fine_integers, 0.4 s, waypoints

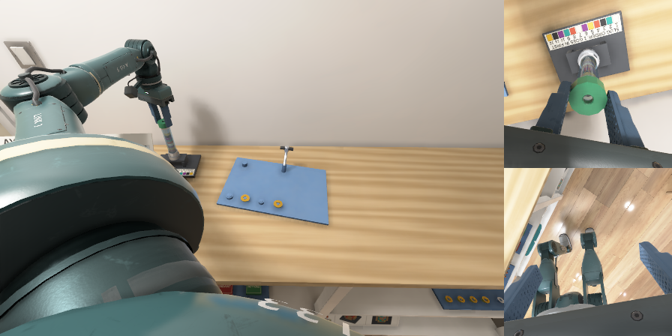R 372 -188 396, 0 0 -100, 0 -100 0, 110. L 308 721 203, 0 -1 -100, -30 96 -1, 39. Base. Head 46 42. Camera 87 60 556, 52 54 -67, 72 -69 0
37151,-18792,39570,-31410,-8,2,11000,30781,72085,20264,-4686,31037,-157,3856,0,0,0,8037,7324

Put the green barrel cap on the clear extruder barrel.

37180,-18785,39560,-31411,-7,5,11000,30781,72085,19964,-4681,31037,-153,2917,0,-2,-2,8026,7325
